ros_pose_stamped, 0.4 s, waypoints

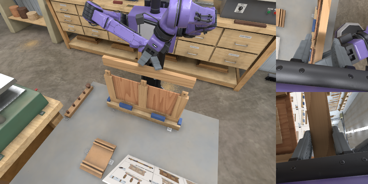R 579 99 342, 90 43 1, -1 0 100, 45. L 580 40 408, -6 -47 -88, -99 13 0, 44. Base. Camera 1030 128 752, -61 -16 -78, -24 97 -1
right_pose: {position: {x: 0.5785, y: 0.0994, z: 0.3416}, orientation: {x: 0.374, y: 0.598, z: 0.600, w: 0.378}}
right_gripper: {position: 0.0447}
left_pose: {position: {x: 0.5800, y: 0.0405, z: 0.4078}, orientation: {x: 0.638, y: -0.731, z: 0.161, w: 0.181}}
left_gripper: {position: 0.0443}
base: {forward: 0.0000, left: 0.0000, turn_left: 0.000}

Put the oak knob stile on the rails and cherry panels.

right_pose: {position: {x: 0.5782, y: 0.0996, z: 0.3423}, orientation: {x: 0.373, y: 0.598, z: 0.599, w: 0.379}}
right_gripper: {position: 0.0345}
left_pose: {position: {x: 0.5774, y: 0.0154, z: 0.3604}, orientation: {x: 0.638, y: -0.731, z: 0.161, w: 0.181}}
